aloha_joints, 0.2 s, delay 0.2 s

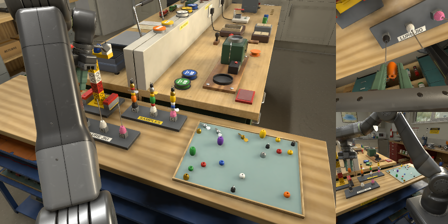R joints -54 48 53 17 90 58, 402 475 203, -34 2 -94, -10 -99 1, 21. Torso joints 462. Base. Camera -19 -256 624, 64 50 -58, 60 -80 -3
[-0.942, 0.829, 0.929, 0.293, 1.574, 1.020, 0.19, 0.462, 0.000, 0.000, 0.000]

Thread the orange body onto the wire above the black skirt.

[-0.965, 0.843, 0.902, 0.304, 1.568, 1.050, 0.14, 0.462, 0.000, 0.000, 0.000]
